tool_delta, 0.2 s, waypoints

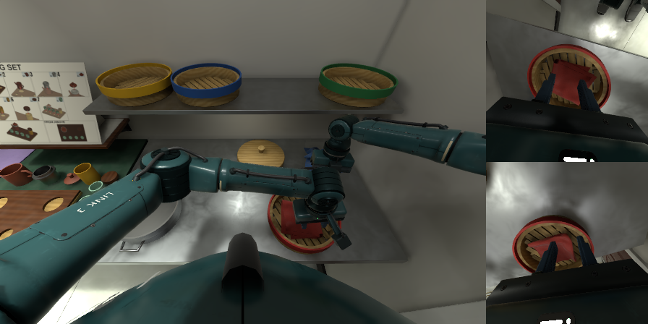R 271 490 373, -2 99 -15, 99 0 -14, 38. L 200 486 228, 20 98 9, -98 20 0, 44. Base. Head 0 46. Camera 612, 0 72 70, 100 0 0

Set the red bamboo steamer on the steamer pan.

R506501496498501503500 L501510494498501500500 B500500500 E501500
